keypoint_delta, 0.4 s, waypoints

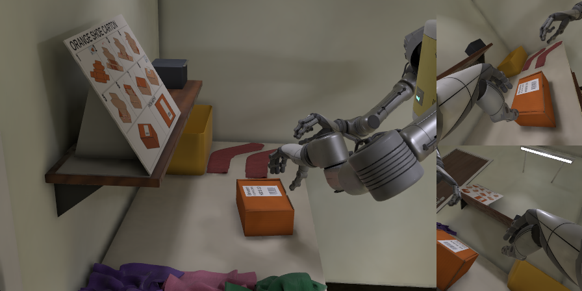R 289 606 1689, -82 49 -29, -47 -87 -17, 14, tips 16 36 135, 25 66 136, 7 66 135, -11 43 71. L 200 600 1349, -20 92 33, 46 38 -80, 51, tips 13 -17 134, 25 -85 135, 6 -84 135, -11 -85 131. Base. Camera 803, 0 35 94, 100 -1 0

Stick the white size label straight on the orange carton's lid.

R500500500502504500498496499t499499500i500499500m500499500r500500500 L503492469502501499501502499t500500500i500500500r500500500 B500500500
